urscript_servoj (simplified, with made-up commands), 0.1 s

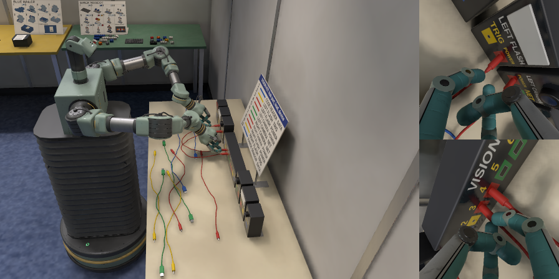R joints 101 26 -120 95 -146 63 73, 671 -139 55, 66 0 -75, -75 0 -66, 17, tips 0 28 103, 8 8 145, -7 8 145. L joints 102 20 -119 100 -151 72 78, 644 79 66, 68 0 -73, 73 -1 68, 23, tips 0 -29 102, 13 -7 146, -13 -8 147. Torso joints 296. Base. Camera 403 -1464 1127, 12 79 -60, 99 -13 4
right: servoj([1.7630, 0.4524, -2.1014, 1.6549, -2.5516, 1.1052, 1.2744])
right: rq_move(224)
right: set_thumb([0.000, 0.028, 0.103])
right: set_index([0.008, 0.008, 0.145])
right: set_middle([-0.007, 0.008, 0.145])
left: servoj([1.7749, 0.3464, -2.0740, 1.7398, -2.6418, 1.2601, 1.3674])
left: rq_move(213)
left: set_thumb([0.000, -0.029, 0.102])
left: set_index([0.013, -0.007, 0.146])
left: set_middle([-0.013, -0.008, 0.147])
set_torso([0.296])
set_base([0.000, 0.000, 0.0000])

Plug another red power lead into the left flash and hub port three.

right: servoj([1.7572, 0.4380, -2.1043, 1.5963, -2.5387, 1.0669, 1.2640])
right: rq_move(246)
right: set_thumb([0.000, 0.028, 0.101])
right: set_index([-0.006, -0.003, 0.135])
right: set_middle([0.007, -0.003, 0.135])
left: servoj([1.7687, 0.3439, -2.0743, 1.7292, -2.6398, 1.2540, 1.3644])
left: set_thumb([0.000, -0.028, 0.103])
left: set_index([0.013, -0.008, 0.147])
left: set_middle([-0.014, -0.008, 0.147])
set_torso([0.297])
